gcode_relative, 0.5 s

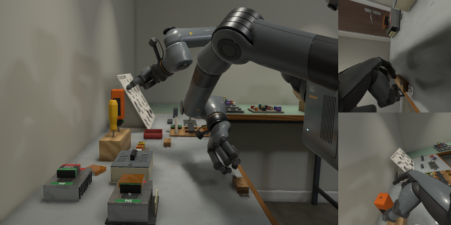R 666 -298 1090, 82 4 -58, 5 -100 0, 54, tips 17 -1 124, 28 94 125, 6 44 75, -13 40 66. L 326 -15 890, -59 33 -73, -41 -91 -8, 6, tips 17 -30 107, 25 -62 109, 6 -44 75, -13 -41 66. Base. Camera 413 770 1160, 11 -98 -15, -99 -11 1

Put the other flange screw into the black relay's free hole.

T1 G91 G1 X0.0 Y0.0 Z0.0 A0.0 B0.0 C0.0 S54.0
T2 G91 G1 X2.1 Y-1.0 Z-7.7 A-1.1 B7.0 C-7.8 S5.7
